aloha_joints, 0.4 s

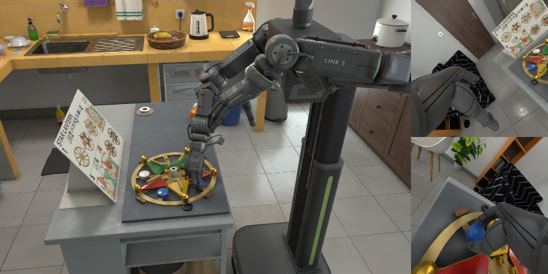R joints 54 5 -91 80 47 -44 13, 421 165 41, -1 0 -100, 35 94 0, 31, tips 12 17 104, 21 60 105, 5 61 105, -8 36 47, -19 35 43. L joints 56 119 -39 125 105 -61 16, 358 432 426, 0 0 -100, -100 0 0, 81, tips 13 10 103, 18 -89 104, 3 -90 105, -11 -90 102, -24 -88 86. Torso joints 854. Base. Camera 496 1140 830, -9 -85 -52, -99 11 0
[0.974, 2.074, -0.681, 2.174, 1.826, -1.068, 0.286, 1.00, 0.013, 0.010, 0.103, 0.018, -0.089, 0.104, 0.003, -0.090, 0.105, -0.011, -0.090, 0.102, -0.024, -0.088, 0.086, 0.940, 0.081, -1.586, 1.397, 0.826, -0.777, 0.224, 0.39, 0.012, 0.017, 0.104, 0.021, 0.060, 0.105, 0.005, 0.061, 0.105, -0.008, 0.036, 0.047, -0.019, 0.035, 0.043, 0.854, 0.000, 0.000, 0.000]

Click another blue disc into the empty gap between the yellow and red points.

[0.974, 2.074, -0.681, 2.174, 1.826, -1.068, 0.286, 1.00, 0.013, 0.010, 0.103, 0.018, -0.089, 0.104, 0.003, -0.090, 0.105, -0.011, -0.090, 0.102, -0.024, -0.088, 0.086, 0.936, 0.078, -1.587, 1.388, 0.825, -0.771, 0.219, 0.20, 0.013, 0.033, 0.100, 0.019, 0.053, 0.103, 0.005, 0.053, 0.103, -0.008, 0.036, 0.047, -0.018, 0.035, 0.043, 0.854, 0.000, 0.000, 0.000]
